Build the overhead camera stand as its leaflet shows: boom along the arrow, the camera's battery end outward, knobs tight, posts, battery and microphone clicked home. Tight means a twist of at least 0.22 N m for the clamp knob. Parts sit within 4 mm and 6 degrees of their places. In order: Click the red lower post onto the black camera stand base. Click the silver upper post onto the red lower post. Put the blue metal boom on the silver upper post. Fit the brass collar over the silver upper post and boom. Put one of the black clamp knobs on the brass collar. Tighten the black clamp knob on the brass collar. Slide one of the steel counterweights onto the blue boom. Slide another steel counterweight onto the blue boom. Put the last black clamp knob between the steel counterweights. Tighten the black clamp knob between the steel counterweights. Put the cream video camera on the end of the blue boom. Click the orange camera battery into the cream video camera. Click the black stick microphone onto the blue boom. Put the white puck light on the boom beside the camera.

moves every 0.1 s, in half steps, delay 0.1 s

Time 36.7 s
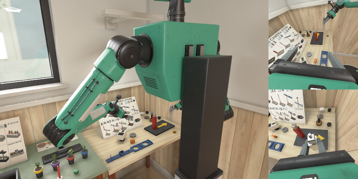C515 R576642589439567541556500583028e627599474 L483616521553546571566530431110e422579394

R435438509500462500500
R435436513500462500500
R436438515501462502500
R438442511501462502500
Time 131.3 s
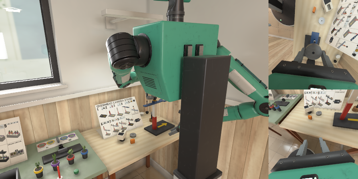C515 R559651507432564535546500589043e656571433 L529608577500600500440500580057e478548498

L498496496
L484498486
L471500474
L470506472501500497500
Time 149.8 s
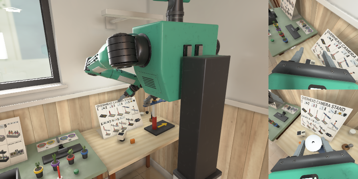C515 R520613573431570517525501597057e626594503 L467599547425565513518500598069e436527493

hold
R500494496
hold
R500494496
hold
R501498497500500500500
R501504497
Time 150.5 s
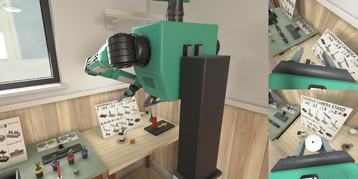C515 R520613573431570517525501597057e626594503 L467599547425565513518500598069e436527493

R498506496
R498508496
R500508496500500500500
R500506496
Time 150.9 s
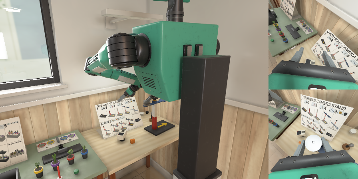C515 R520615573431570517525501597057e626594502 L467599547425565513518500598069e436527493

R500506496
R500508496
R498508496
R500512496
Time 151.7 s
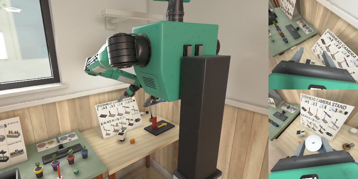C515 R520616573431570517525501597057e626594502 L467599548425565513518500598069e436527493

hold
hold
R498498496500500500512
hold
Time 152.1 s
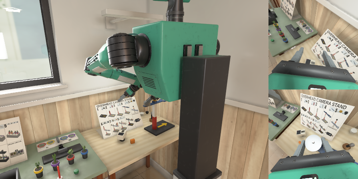C515 R521616573431570517525501597057e626594501 L467599547425565514518500598069e436527493

hold
hold
R504488495 L496492500
R514464493 L490480507500498496500e496468506
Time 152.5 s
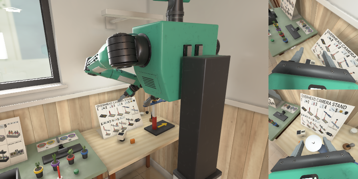C515 R520616572431570517525501597069e626594502 L467599547425565513518500598069e436527493

R525442483499500498500 L484470508500496496500e495456507
R536434464499502498500 L483464502501496502500e497454508
R535452442499506498500 L486470494e498466505
R527492417500508496500e504520415 L493482495e499482503
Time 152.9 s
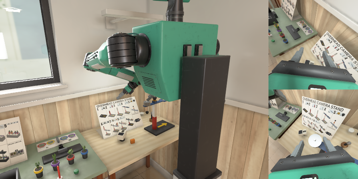C515 R525606569432571517526501597069e631592501 L465594549425565512516500599069e435520494

R516520404501512502500e469540356 L497494495501500502500
R510528405504516512500e459536319
R506522407506520517500e460514312
R499512406508520516500e471490324
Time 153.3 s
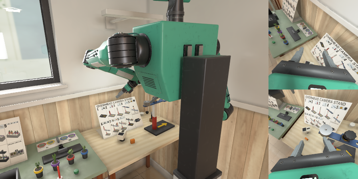C515 R530607551432569524534501594069e628598473 L464592549424564512516500599069e435517494

R493504403505518511500e476476348
R485500400501514502500e457470358
R481498406498510496500e435468369
R482498424498506496500e447468401
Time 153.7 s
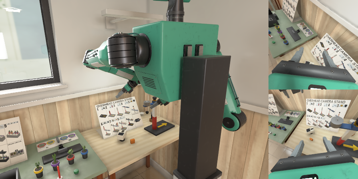C515 R529609527431563536547501588069e618591430 L464592549424564512516500599069e435517494

R487498448498502496500
R495498478
R500500496500500500500
R502500499
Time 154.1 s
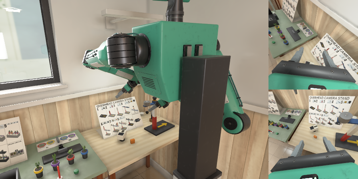C515 R526609519433565537548500587069e614588423 L463592548424564512516500599069e435517494

hold
hold
hold
R501498497 L498498496
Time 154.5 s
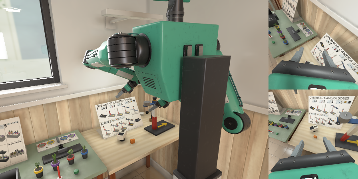C515 R526609519433565537548500587069e614588423 L464592549424564512516500599069e435517494

R503498496
L499498498
hold
hold
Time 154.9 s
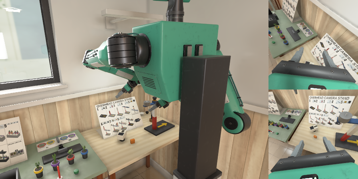C515 R526609519433565537548500587069e615588422 L463592549424564512516500599069e435517494

hold
L501500502504500498500
L503502510509500495500
L506506517514500493500
L509508527521502489500
L511508535529502485500
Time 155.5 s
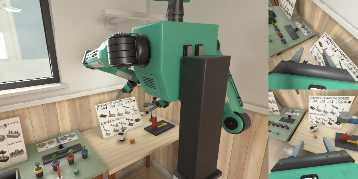C515 R526609518433565537548500587069e615588422 L464593552427566517516491598069e434518493

L516506544536502482500
L520504553541504479500
L525502562545506475500
L527496567550506470500
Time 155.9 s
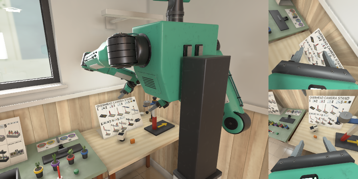C515 R526609518433565537548500587069e615588422 L468595563437569537514463592069e432522491

L531488570553508467500
L536478571554510461500
L541470571555514458500
L546460569556516456500
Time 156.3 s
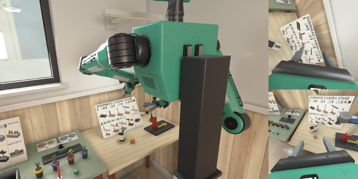C515 R526609519433565537548500587069e615588422 L474593576455564562506433574069e429526488

L549450560555520454500
L552442550552526453500e477534469
L553436538550530452500e478536466
L555434524545534452500e478540462
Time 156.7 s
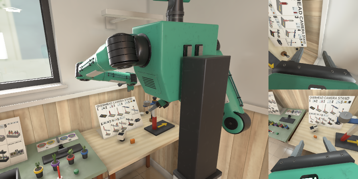C515 R526609518433565537548500587069e615588422 L486581591489541591484409539069e423535480

L553438507537540454500e477538460
L551442490530544458500e476536458
L547454474521548462500e477536455
L541470461511550470500e478538453
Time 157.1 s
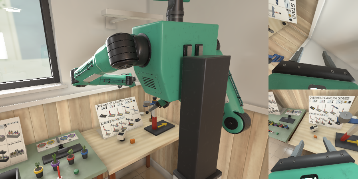C515 R526609518433565537548500588069e615588422 L497569592526515595462411525069e418543472

L533488450501548475500e480536452
L523508439489546483500e482536451
L509526435479544490500e484534450
L497540432470540495500e484532452
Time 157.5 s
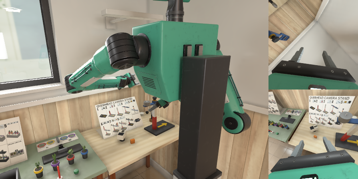C515 R526609518433565537548500587069e615588422 L502568583555510583458418538069e415547465

L482556430461532502500e485528454
L469562430453524508500e487524457
L454568431448514513500e488520459
L440570434446506517500e487514462
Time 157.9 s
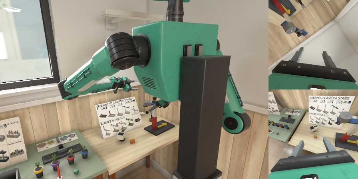C515 R526609518433565537548500587069e615588422 L499579569573530562470433568069e411552455

L427568436443498520500e489512465
L415564438442490523500e490510467
L404560439443482525500e489506470
L398552440447474527500e490504471
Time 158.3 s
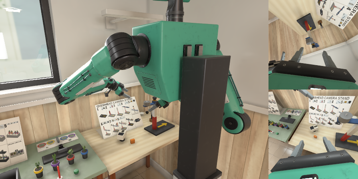C515 R526609518433565537548500587069e615588422 L480595554564565541476466591069e408555445

L393544440450470530500e490504471
L393536440453466531500e492504475
L397528443457464531500e493502477
L402520444464462530500e494500479
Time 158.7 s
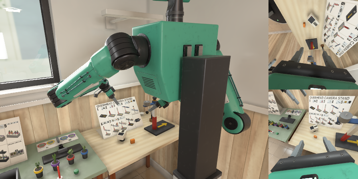C515 R526609518433565537548500587069e614588422 L457605542540588525458493591069e406556438

L407512446467462528500e494500480
L414504450471464526500e495500487
L425500453476468523500e495502487
L435498457480470522500e495500487
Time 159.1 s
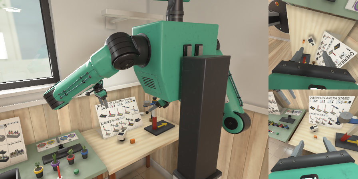C515 R526609518433565537548500587069e614588422 L437607531516598511436502577069e404557434

L448496464483474520500e497500490
L459494472488480515500e499500494
L471494479492486511500e500500496
L481496485495490507500e499500498
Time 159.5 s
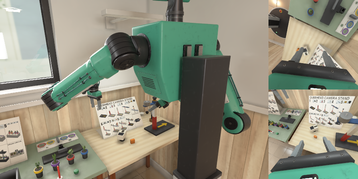C515 R526609518433565537548500587069e614588422 L425607524503600502423501564069e404556431

L493498490496494505500
hold
hold
hold
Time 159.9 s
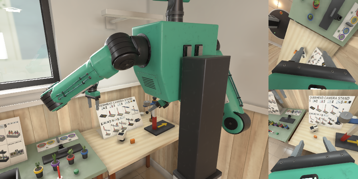C515 R526609518433565537548500587069e614588422 L423607522500600500421500561069e403556431

hold
hold
L505498502
hold
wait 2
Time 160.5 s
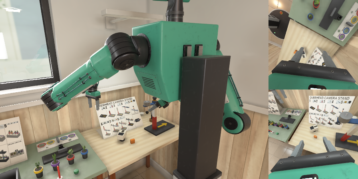C515 R526609518433565537548500587069e614588422 L424607523500600500421500561069e404557432

L487500480500500500487
L469502457
L452504437501498502500
L442506426501496502500
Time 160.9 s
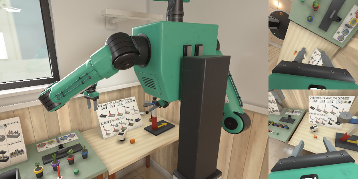C515 R526609519433565537548500588069e614588422 L420608519500600500421500561056e402556427

L438506422498496501500
L438508422
R503500501 L439508424498498501500
L440506427
